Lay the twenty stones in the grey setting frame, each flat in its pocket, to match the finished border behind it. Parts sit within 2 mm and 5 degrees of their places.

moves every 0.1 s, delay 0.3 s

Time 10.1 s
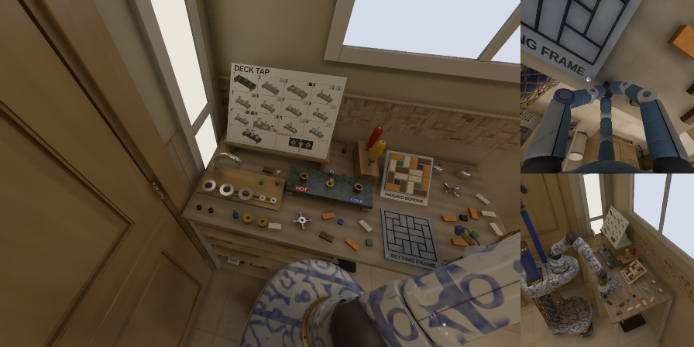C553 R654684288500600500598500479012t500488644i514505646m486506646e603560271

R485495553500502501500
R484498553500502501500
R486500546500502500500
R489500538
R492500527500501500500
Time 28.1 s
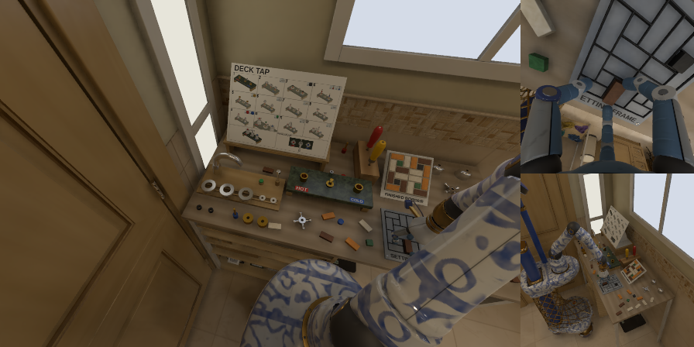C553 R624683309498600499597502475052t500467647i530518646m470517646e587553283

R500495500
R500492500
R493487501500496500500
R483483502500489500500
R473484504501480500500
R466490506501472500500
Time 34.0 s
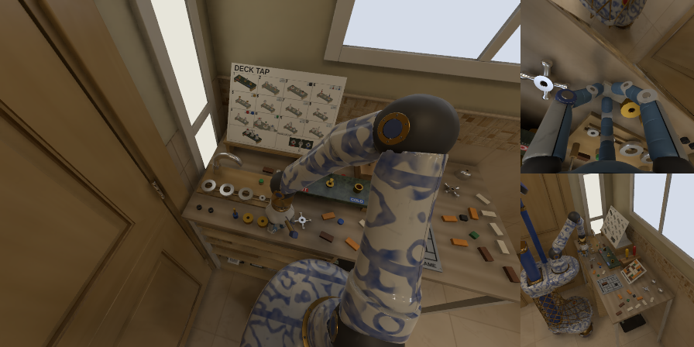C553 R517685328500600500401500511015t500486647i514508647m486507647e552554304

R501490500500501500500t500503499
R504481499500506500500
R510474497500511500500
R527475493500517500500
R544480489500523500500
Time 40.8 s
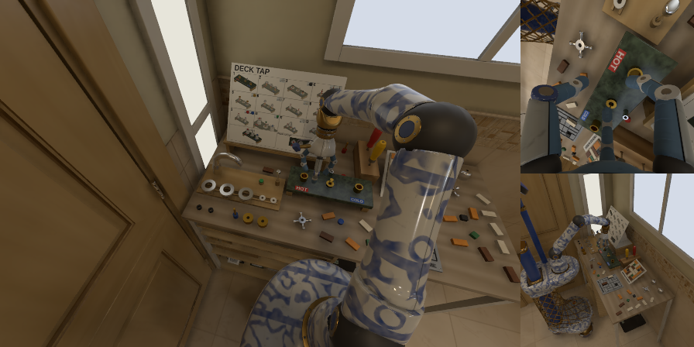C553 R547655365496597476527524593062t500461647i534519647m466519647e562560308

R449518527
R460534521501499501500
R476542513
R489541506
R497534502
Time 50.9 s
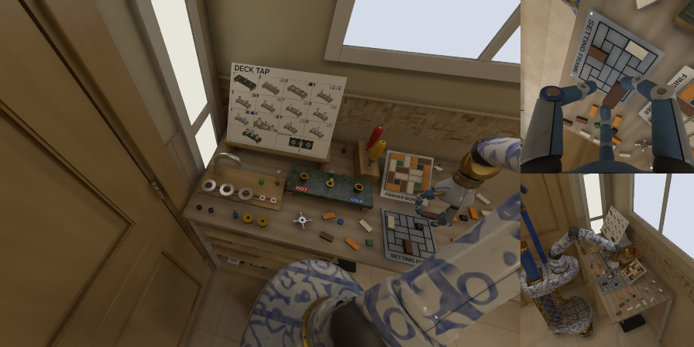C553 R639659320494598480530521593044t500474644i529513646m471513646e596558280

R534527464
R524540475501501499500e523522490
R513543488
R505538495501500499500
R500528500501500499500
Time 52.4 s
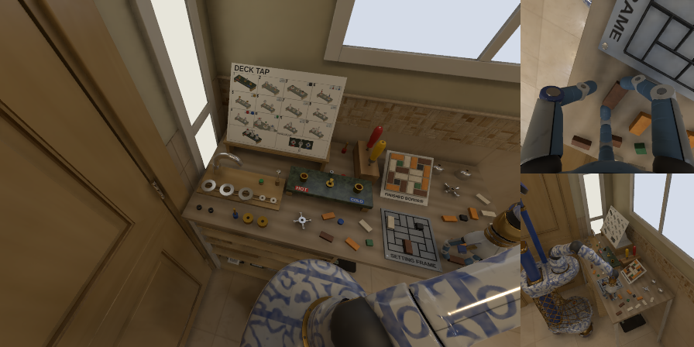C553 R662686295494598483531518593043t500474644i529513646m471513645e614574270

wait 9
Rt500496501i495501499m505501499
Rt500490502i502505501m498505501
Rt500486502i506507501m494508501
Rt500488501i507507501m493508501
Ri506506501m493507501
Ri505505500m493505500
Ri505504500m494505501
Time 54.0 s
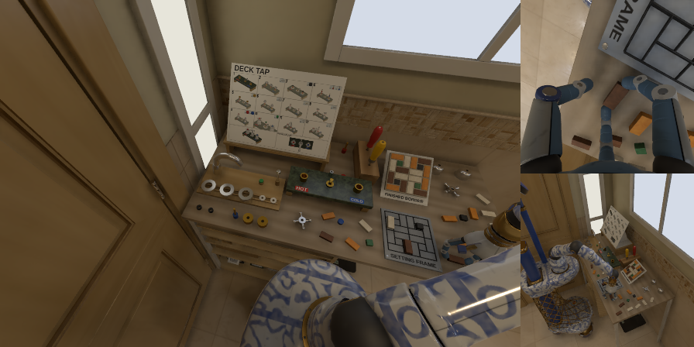C553 R662686295494598483531518593053t500465646i531516646m470516646e614574270

Ri504504500
R500500500
R500498500i502502501m496503501
R500497500i500500501
R500496500i498498500m499501500
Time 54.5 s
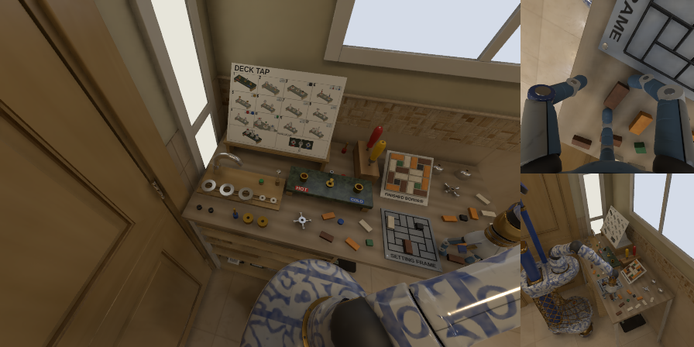C553 R662686295494598483531518593068t500458646i537522646m464521646e614573270

R500493500i497497500m502498500
R500489500m503498499
R500485500m503498500
R500484500
R500490501m501499500
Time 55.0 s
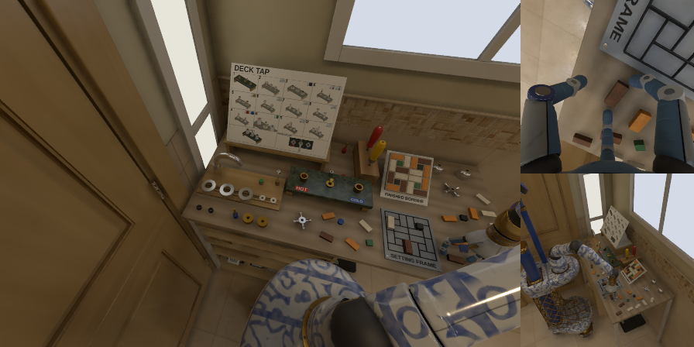C553 R662684295494598483531518593070t500458646i537521647m462523647e612572270

R500496502500501500500
R499500503500506500500
R499500503500513498500
R499500503499521496500
R499500503498526496500
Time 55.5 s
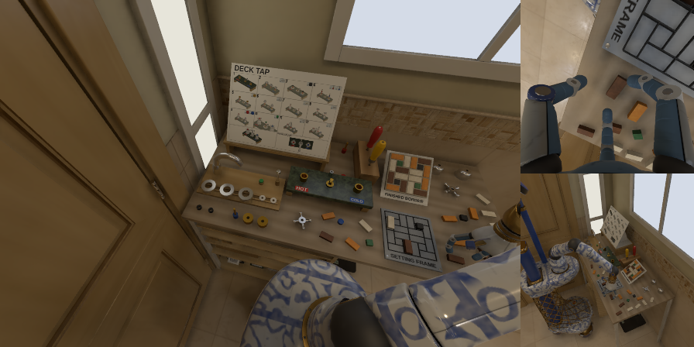C553 R662678295494598483531518593067t500458646i536521647m464521647e611569269

R500501503498529495500
R500501503498530495500
R500500503498529495500
R500500503498529495500
R499500503501530495500
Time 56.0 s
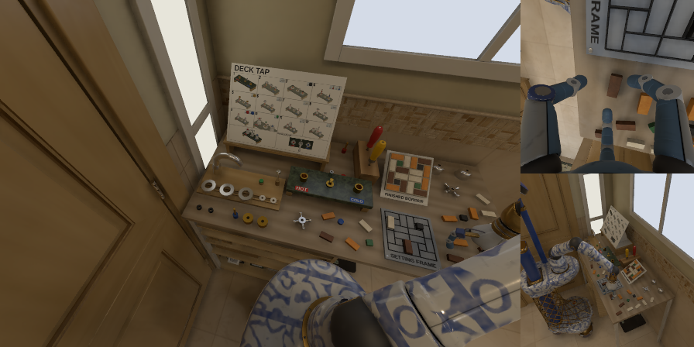C553 R662679297494598483566517573067t500458646i536521647m464521647e610569273

R499500502504530494500
R499500501505529494500e496492496
R499500502505529495500
R499500502505530496500
R500499502506529496500
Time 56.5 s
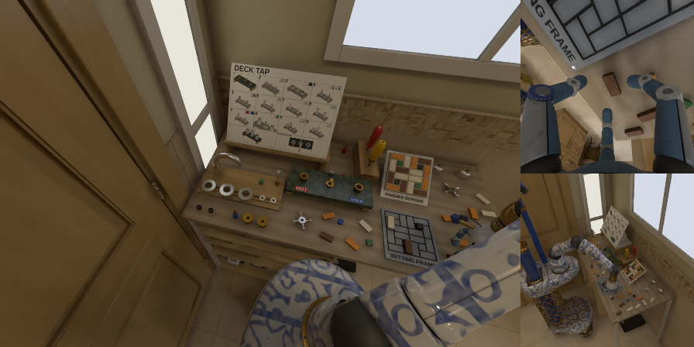C553 R662679298495599487596509528067t500458646i536521647m464521647e607568277

R499500502505524497500
R499500502503517498500
R500500502502509499500
hold
hold
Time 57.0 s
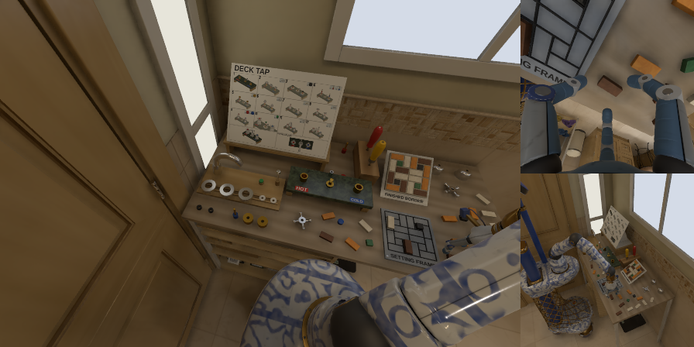C553 R661679300499600499597501477067t500458646i536521647m464521647e605565276

hold
R499505497t500505500i495497500m505497500
R498511494t500511500i490494500m510494500
R498513494t500512500i489494500m510494500
R500510498499500500500t500505500i496498500m504498500
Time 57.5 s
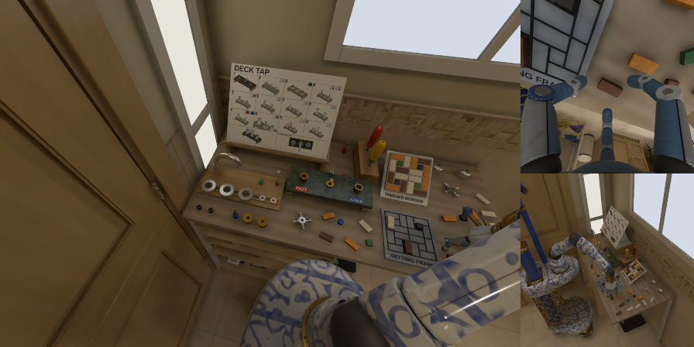C553 R661679300500600501595500469067t500458646i536521647m464521647e604564276

R500507500t500504499i494497498m505497498
R500505500t500502500i498498500m502499500
Rt500501500i498498500m502499500
Rt500504499i495497498m505497499
Rt500501500i499500500m501499500
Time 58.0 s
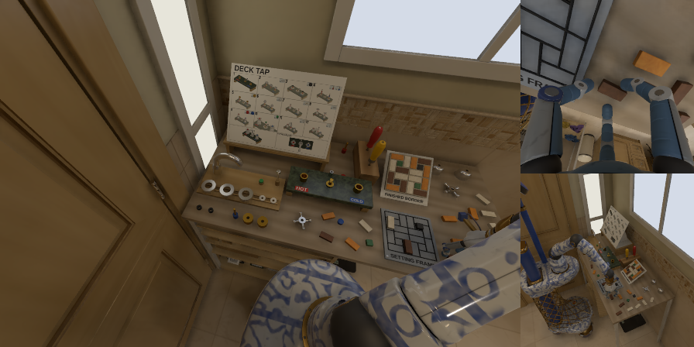C553 R661685299500600500595500469045t500469646i526515647m474515646e606566276

Ri498499500m501499500
Rt500500501i501500501m500500501
R500500500501500500500t500503501i497498501m503499501
Rt500504500i496498500
Rt500505500i496498500m504498500
R501500501t500505500i495498500m504497500
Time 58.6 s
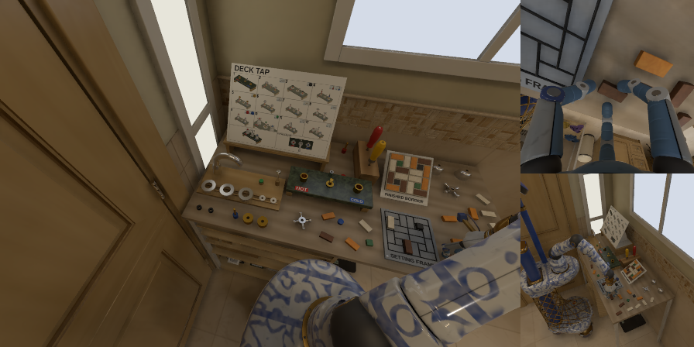C553 R661685299500600500595500469037t500472646i522513646m477513646e606567276

Rt500505500i496498500m504497500
R500500500t500505500i496498500m504497500
Rt500505500i496497500m505497500
Rt500500499i500499500m505497500
Rt500502499i496498498m503498498
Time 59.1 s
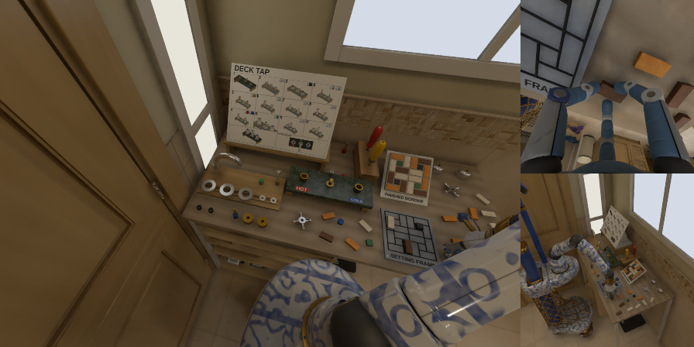C553 R661685299500600500595500469025t500479647i517510647m482510647e607567276

Rt500506497i492496496m507496496
Rt500504499i494497497m504498497
R500500500i495498498
R500496500m504499498
R499491500t500502499i495498498m505498498
R493483501
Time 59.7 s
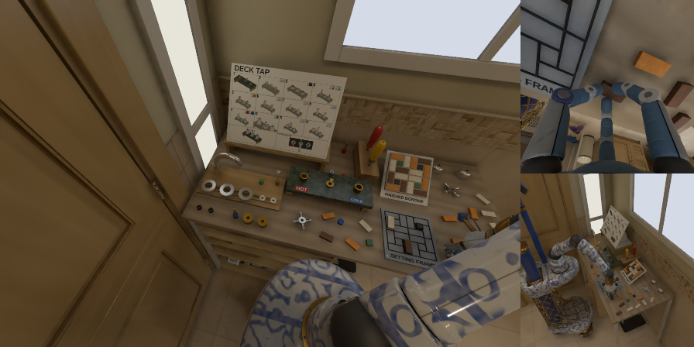C553 R661685299500600500595500469016t500485645i515508646m486507646e607567276

R485477502500499500500i494498497
R474481504500498499500
R466490505500497499500
R462497506500496500500
R464501506500497500500
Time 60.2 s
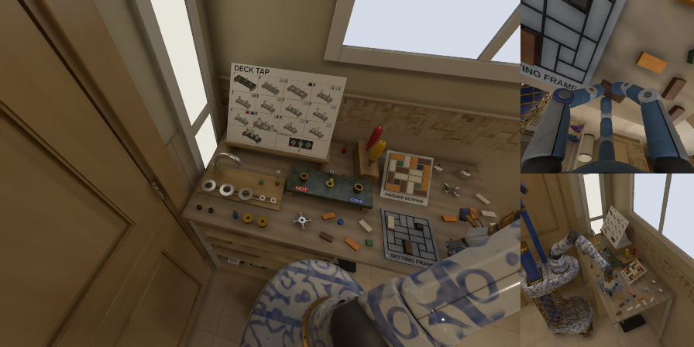C553 R657678299500600501595500470014t500486644i514507646m486506646e602562275

R474505504500498500500
R484506502500498500500e497498499
R493505501
hold
R499500500
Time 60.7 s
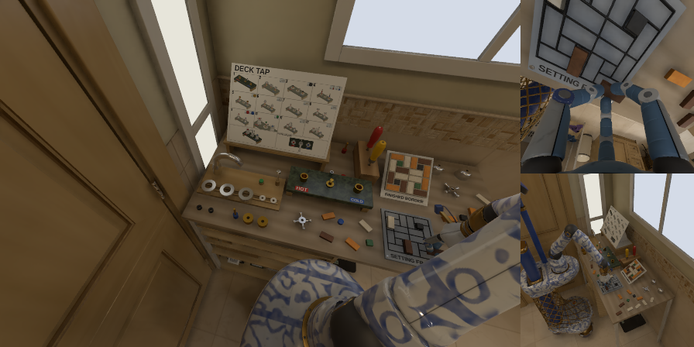C553 R640678302502600501597498475014t500486644i514506645m485506646e593553276

hold
hold
hold
hold
hold
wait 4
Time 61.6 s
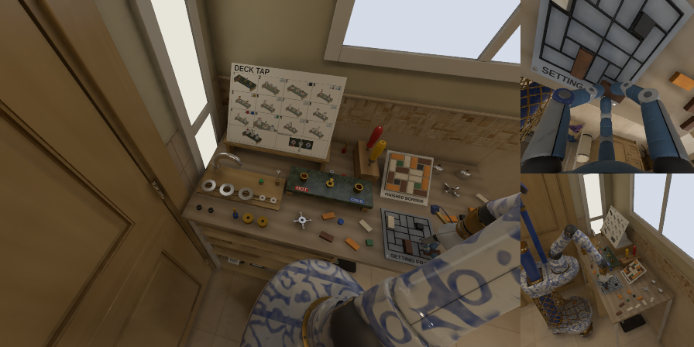C553 R639678302502600501597499476014t500486644i514506645m485506646e593553275

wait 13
R501504499500499503500
R502507499500499505500
R502508499
R500507500
R500507500
R500506500
hold
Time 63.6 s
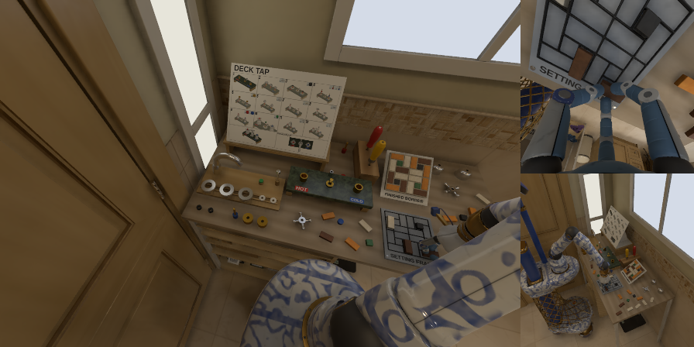C553 R639681302497600501597503477014t500486644i514506645m485506646e596556275

hold
R500501500
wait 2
Rt500497501i498500499m502501499
Rt500491502i504504500m496505500
Rt500487503i508506501m492507501
Rt500487503i509507501m491507501
Ri506504501m494504501
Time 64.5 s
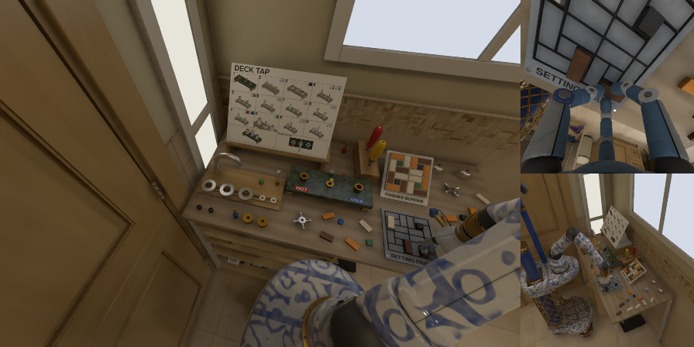C553 R640683302497600501597503477014t500487644i514506646m485506646e597557276

Rt500498500
hold
R500499500
R500498500
R500497500
R498495500
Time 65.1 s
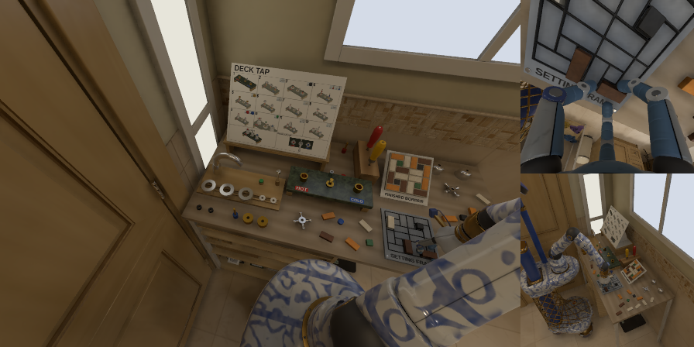C553 R639683302497600501597503477037t500474647i522513646m477513647e597557276

R495492501
R489490503500500499500
R483490504
R480489505499500498500
R480491505
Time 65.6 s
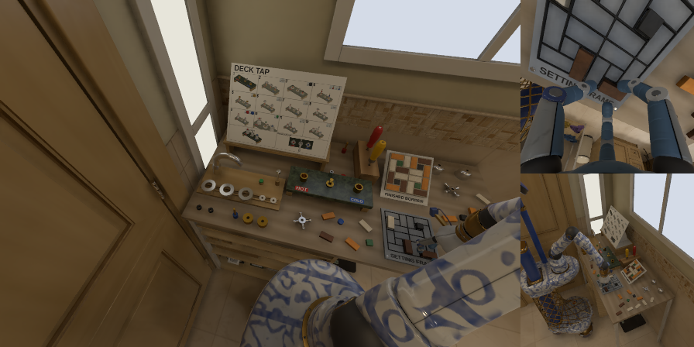C553 R638680302498600501597503477037t500474647i522513646m477513647e594554276

R487495504499500499500
R496498501
hold
hold
hold
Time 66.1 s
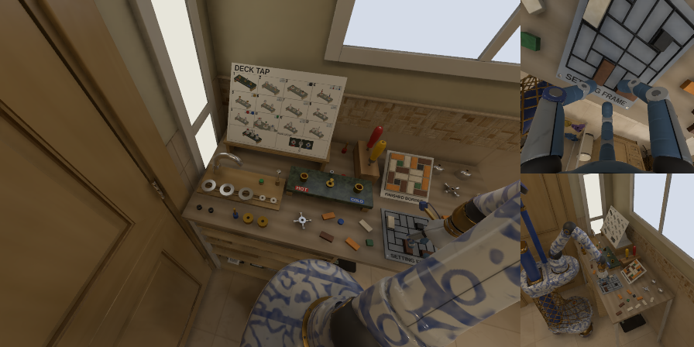C553 R630676305500600500597500477037t500474647i522513646m477513647e588550276

B500497500
B500490500
B500483500
B500476500
B500471499
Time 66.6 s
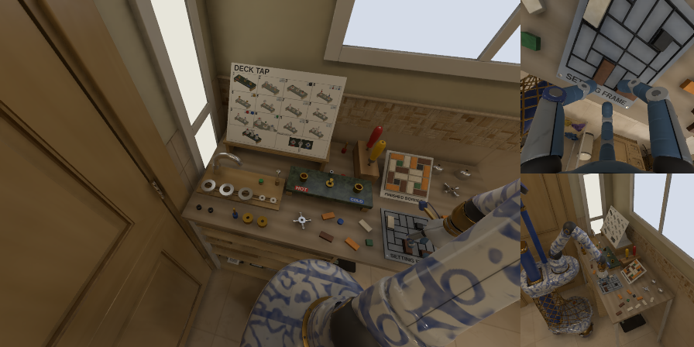C553 R630676304500600500597500477037t500474647i522513646m477513647e587550277

B500465499
B500459499
B499455500
B499451500
B500448499
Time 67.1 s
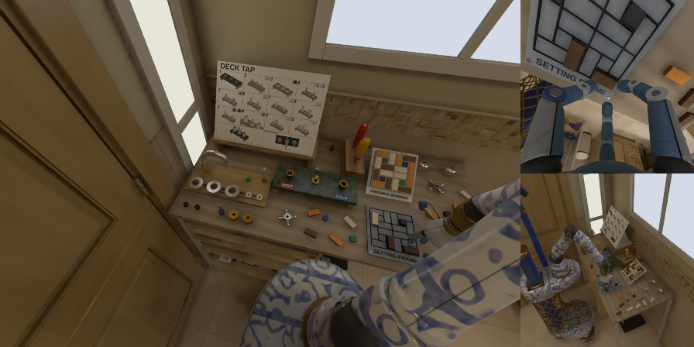C553 R630676304500600500597500477037t500474647i522513646m477513647e585550277

B500446499
B500445499
B500445499
B500444499
B499446500
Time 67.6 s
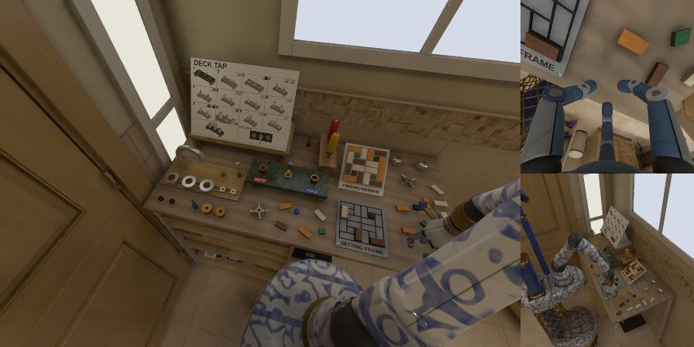C553 R630676304500600500597500477037t500474647i522513646m477513647e584550277

B499448500
B500452499
B500455499
B500460499
B500465500
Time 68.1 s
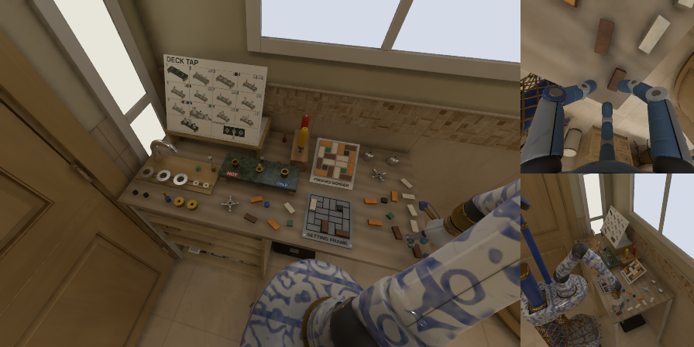C553 R630676304500600500597500477037t500474647i522513646m477513647e585550277

B500471500
B500478500
B500485500
B500491500
hold
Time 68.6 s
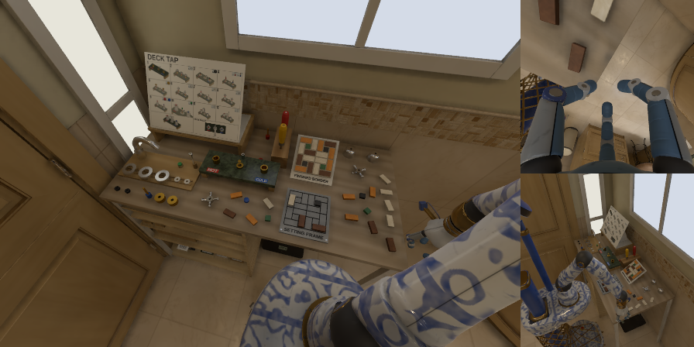C553 R630676304500600500597500477037t500474647i522513646m477513647e587550277

hold
hold
R496500501t500498500i502501500m498501500
R490500502500499500500
R480499504500495500500t500498500i502501500
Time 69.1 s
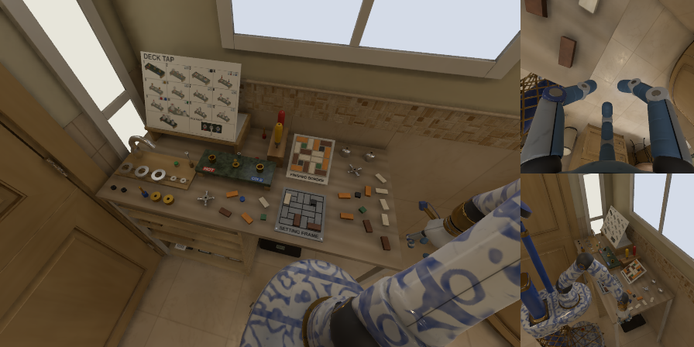C553 R630676304500600500597500477037t500474647i522513646m477513647e587550276

R470499507500491500500
R458499510500485500500
R448499512500480500500
R441499513500478500500
R438499514500478501500
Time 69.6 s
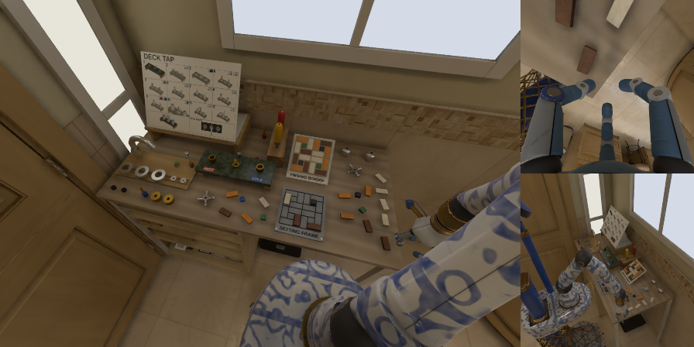C553 R620676307500600500599500486041t500472647i525514646m475514647e583548277

R437499514500478501500
R437499514500478501500
R437499515500478501500
R438499514500478501500
R438499514500478501500
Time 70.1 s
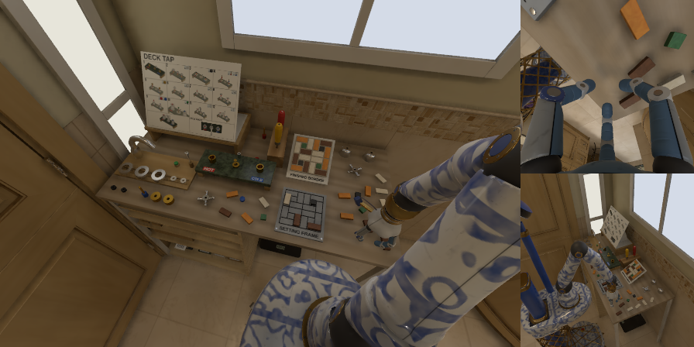C553 R587676315501600500596499526041t500471647i525514646m475514647e569542279

R437499515500478501500
R436499516500478501500e480502511
R437499515500479501500e481504512
R437499515500478501500e480505514
R438500515500478501500e479507516
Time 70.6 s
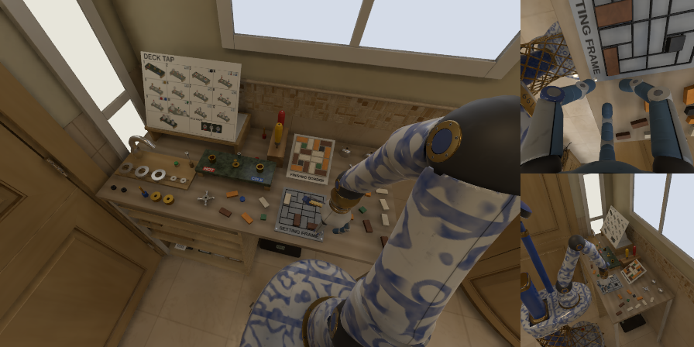C553 R554675323501600500578499563041t500471647i525514646m475514647e555541283

R440500515500478501500e480509516
R442499514500478501500e481510516
R450499511500478501500
R461499509500479501500
R473499507500483501500
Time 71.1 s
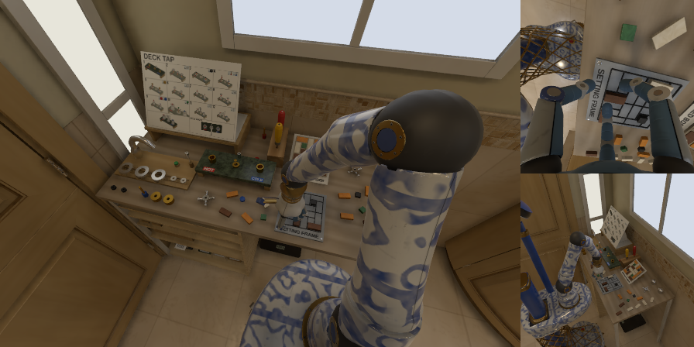C553 R521675331501600500546500589041t500471647i525514646m475514647e543544291

R483500504501488501500
R492500502501493501500
hold
hold
hold
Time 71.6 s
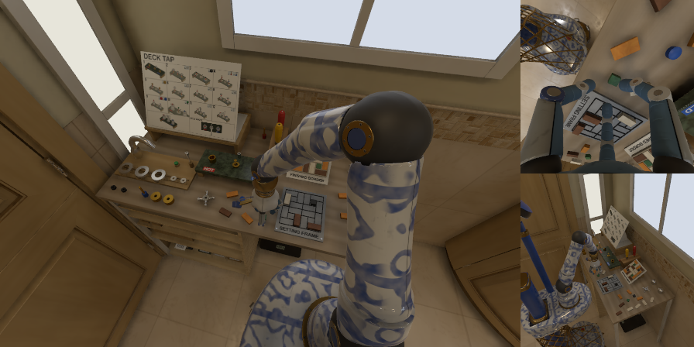C553 R504675334500600500517500599041t500471647i525514646m475514647e537548296

hold
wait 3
R501507501500499500500
R501515503500498500500
R501518504500497500500
R501517504500497500500
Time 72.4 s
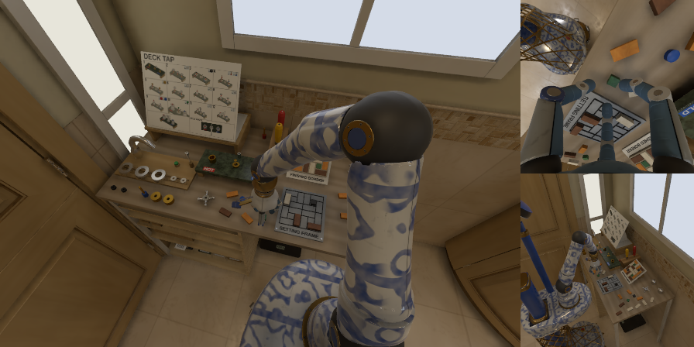C553 R504675335500600500516500599041t500471647i525514646m475514647e537548297

R500514502
R500510501
R500507500
R500505500
hold
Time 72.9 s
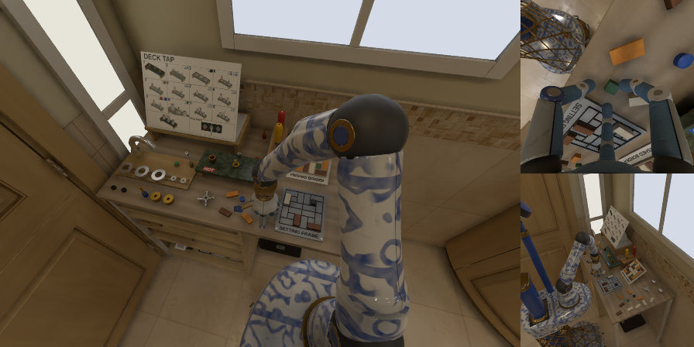C553 R504683336500600500512500599041t500471647i525514646m475514647e535553303

hold
hold
Rt500506500i495497500m505497500
R500500500500499499500t500511500i491495500m510494500
Rt500512500i490494500m511494500
Rt500501499i498499499m503499499
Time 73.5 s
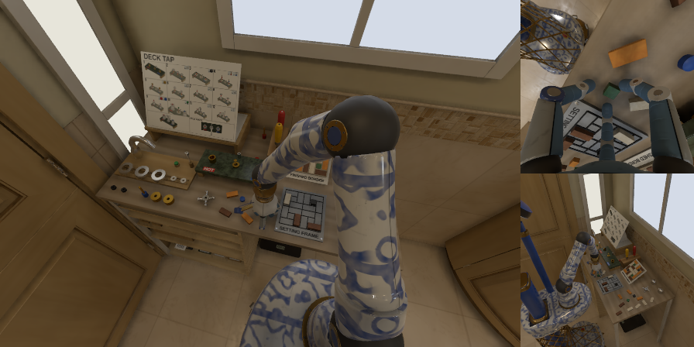C553 R504685336500600500512500599041t500472647i525514646m475514647e534554304

Rt500505498i493496497m507496497
Rt500505498i493496497m507496496
hold
Ri495498498
Ri494498498
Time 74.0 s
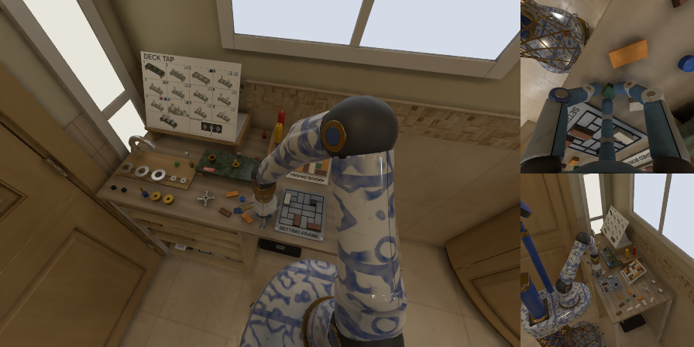C553 R504685336501600500511500599020t500482645i516509645m485509646e534555304

Rt500501499i493498497m507498497
Rt500502499
R500499500t500501499i493498497m507498497
R500496500
R502491501i493498497
R507484505500501500500m507498497
R514479509500502500500
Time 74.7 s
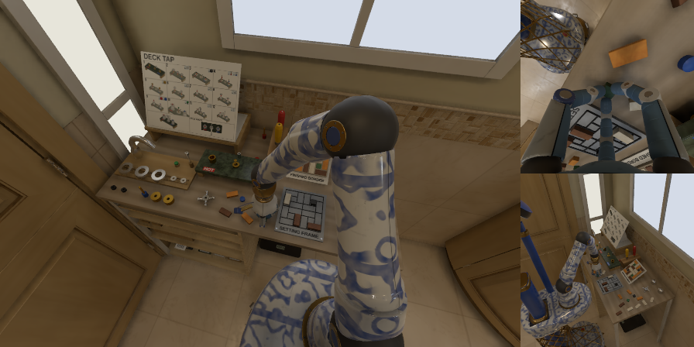C553 R504685336501600500511500599013t500488643i515506645m486506645e534554304

R525482516500503500500
R535488522500504500500
R539494526500504500500
R539498526500504500500
R536500524500504500500e522507507
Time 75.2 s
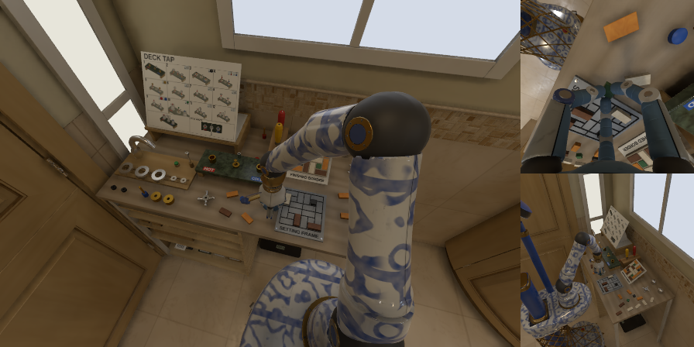C553 R515676343501600500515500599013t500488643i515506645m486505645e542551300

R531500521500504500500e519507506
R524500515500503499500e512505504
R515500510500502499500
R507500505
R502500501501501500500
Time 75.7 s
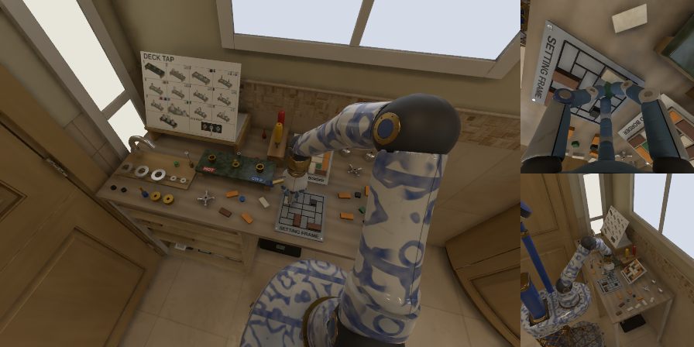C553 R532676354501600500522500597013t500488643i515506645m486505645e552554303

hold
hold
hold
hold
hold
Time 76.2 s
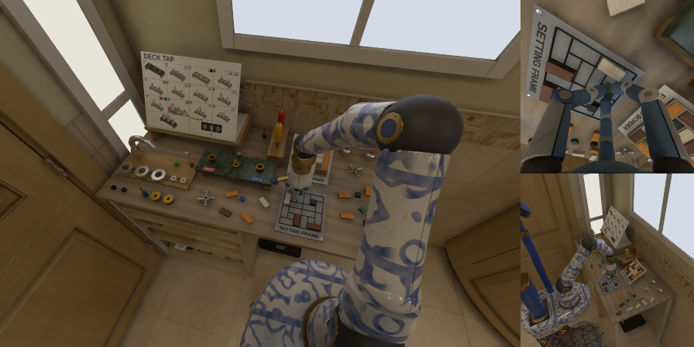C553 R534676356501600500524499597013t500488643i515506645m486505645e553554304

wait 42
R500505502497499501500
R500510503495499502500
R501511503496499501500
R501509501
R500507500
R500506500
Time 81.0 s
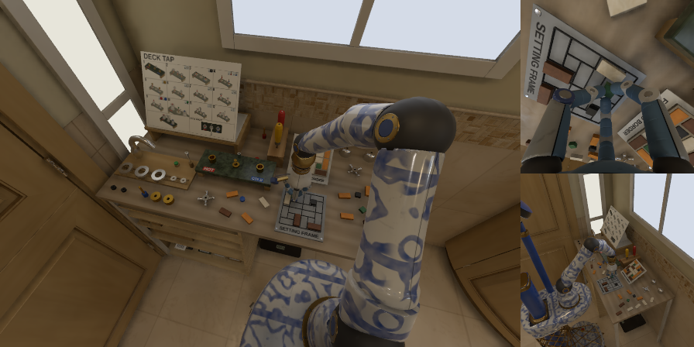C553 R534679356499600496523504597013t500488643i515506645m486505645e554556306

R500506499
R500506499
hold
R500503500
hold
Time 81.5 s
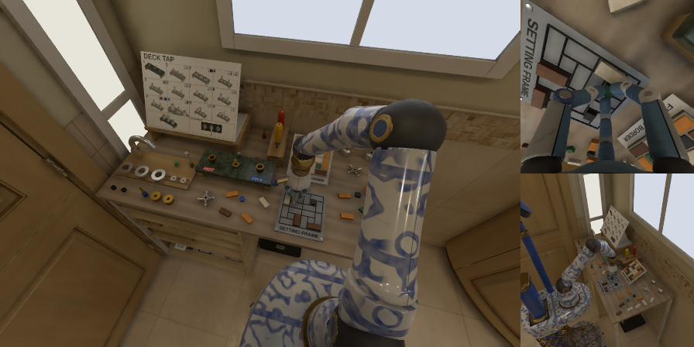C553 R534682356500600495522505597012t500488643i514505644m485505645e555559309

hold
Rt500499500i495500498m507500497
R500501500t500493502i501504500m501503499
Rt500488503i507507502m495507501
Rt500487503i509508503m492508502
Ri511509504m492507502
Ri512509504m495503501
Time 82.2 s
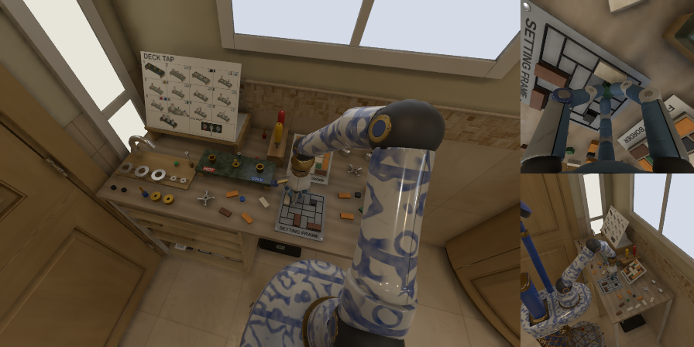C553 R534683356500600495522505597016t500484644i514505644m485506645e554559309

Ri513510504
Ri513510504
Ri513510505
R500500500i512510505
R501498501i512509505
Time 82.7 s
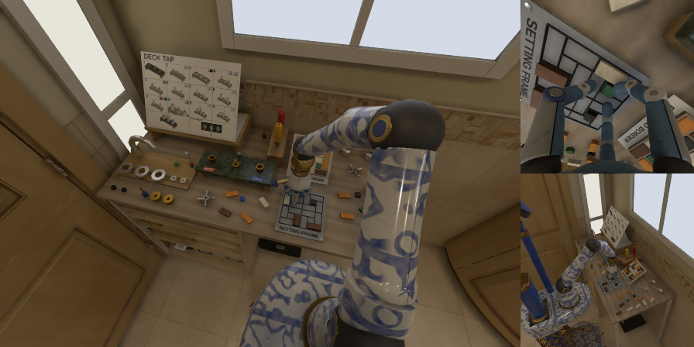C553 R535683356500600495522505597034t500474647i519510644m477513647e555559309

R503496503i511508504
R504495504497500495500
R505494505492500487500i501500500
R506493505491500485500i494495498
R507493505495500491500i492494498
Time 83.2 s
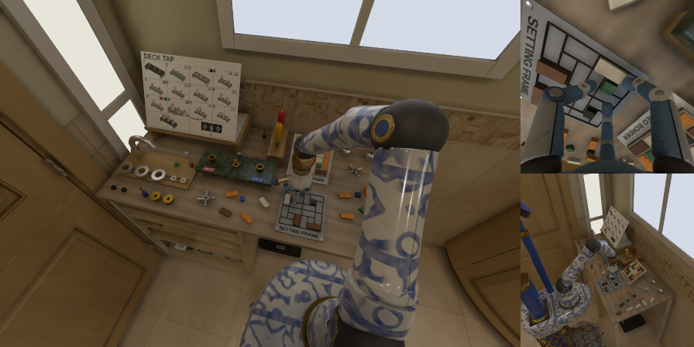C553 R536681357500600495522505597044t500473647i530519649m477513647e555559308

R507497504i493495498
R504504502
R500508500
R499507499
R499504498
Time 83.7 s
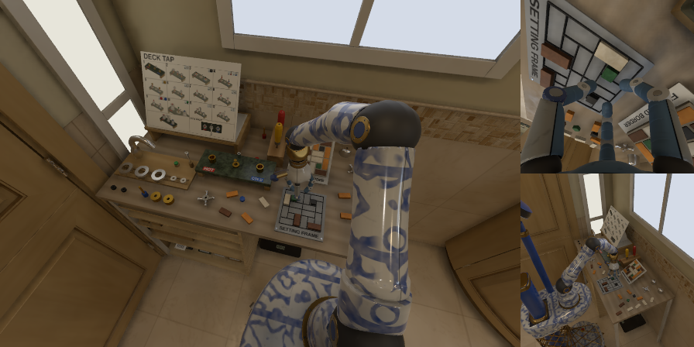C553 R539679359515598486523510597038t500473647i524514647m477513647e549562312

R498502497
R496500496
R495499496
R496500496
R497500497
